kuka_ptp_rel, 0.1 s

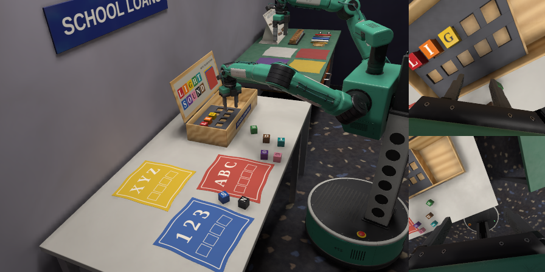R joints 148 4 -128 59 -28 101 -139, 577 -31 432, 0 0 -100, 0 -100 0, 110. L joints -45 139 38 84 125 -77 -4, 646 377 149, 0 0 -100, -46 -89 0, 54. Torso joints 461. Base. Camera -289 1719 961, 55 -65 -52, -79 -61 -7

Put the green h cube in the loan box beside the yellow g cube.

L: PTP_REL {A1 0.86, A2 -0.19, A3 -0.61, A4 1.25, A5 0.16, A6 0.41, A7 4.23}
